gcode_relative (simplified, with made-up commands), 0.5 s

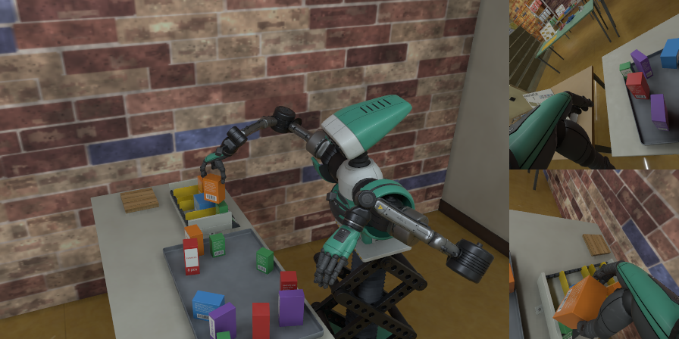R 539 -281 1056, -1 0 -100, 76 -65 -1, 66, tips 15 6 125, 24 87 125, 6 87 125, -10 42 56, -22 42 51. L 299 402 1086, -1 1 -100, -87 -50 0, 96, tips 15 12 123, 21 -106 124, 4 -106 125, -13 -107 122, -28 -104 102. Base. Camera 723 1373 1914, -19 -88 -44, -98 21 0

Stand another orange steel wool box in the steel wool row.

T1 G91 G1 X46.8 Y-129.6 Z10.6 A-0.1 B-0.3 C-24.0 S51.1
